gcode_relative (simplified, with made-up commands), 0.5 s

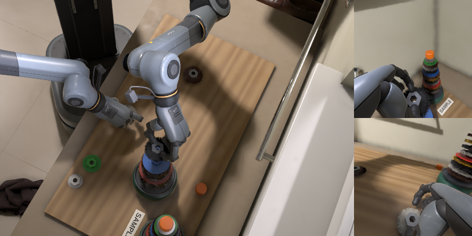R 459 36 32, -27 29 -92, 80 60 -5, 30, tips 18 15 108, 27 78 109, 6 44 75, -13 40 67. L 689 69 306, 16 -38 -91, -87 -49 5, 13, tips 18 -24 108, 25 -64 109, 6 -45 66, -13 -42 59. Base. Camera 1055 -70 1463, -35 16 -92, 28 96 7

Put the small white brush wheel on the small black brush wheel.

T1 G91 G1 X0.0 Y0.0 Z0.0 A0.0 B0.0 C0.0 S30.0
T2 G91 G1 X-0.5 Y0.1 Z-32.5 A0.0 B0.0 C0.0 S9.9
